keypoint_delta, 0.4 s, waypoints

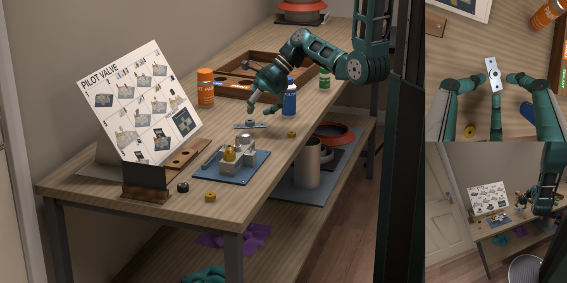R 110 713 1866, -38 86 36, 65 -3 76, 43, tips 0 -30 152, 26 15 152, -26 15 152. Base. Camera 1636, -1 40 91, 100 3 0

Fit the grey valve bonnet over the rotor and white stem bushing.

R445514551575531429574535430t500500500i500500500m500500500 B500500500
